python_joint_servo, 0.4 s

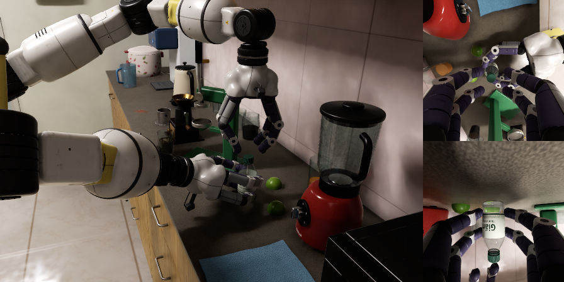R joints 100 -4 -120 85 16 -37 16, 838 327 60, 68 61 -41, -67 74 0, 51, tips 29 -38 234, 29 39 234, -29 37 234, -29 -37 234. L joints 118 28 -118 71 -62 87 -128, 838 317 205, 0 0 -100, -96 -29 0, 50, tips 29 38 234, 29 -38 235, -29 -37 235, -29 38 235. Torso joints 566. Camera 890 -661 627, -15 91 -40, 99 17 1
right.servo_j([1.744, -0.071, -2.088, 1.485, 0.287, -0.643, 0.286])
right.gripper.move(0.051)
right.move_thumb(0.029, -0.038, 0.234)
right.move_index(0.029, 0.039, 0.234)
right.move_middle(-0.029, 0.037, 0.234)
right.move_ring(-0.029, -0.037, 0.234)
left.servo_j([2.068, 0.489, -2.055, 1.236, -1.082, 1.510, -2.226])
left.gripper.move(0.050)
left.move_thumb(0.029, 0.038, 0.234)
left.move_index(0.029, -0.038, 0.235)
left.move_middle(-0.029, -0.037, 0.235)
left.move_ring(-0.029, 0.038, 0.235)
torso.move(0.566)

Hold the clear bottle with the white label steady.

right.servo_j([1.744, -0.070, -2.088, 1.486, 0.286, -0.644, 0.286])
right.gripper.move(0.035)
right.move_thumb(0.029, -0.018, 0.227)
right.move_index(0.029, 0.011, 0.225)
right.move_middle(-0.029, 0.011, 0.225)
right.move_ring(-0.029, -0.010, 0.224)
left.move_thumb(0.029, 0.038, 0.235)
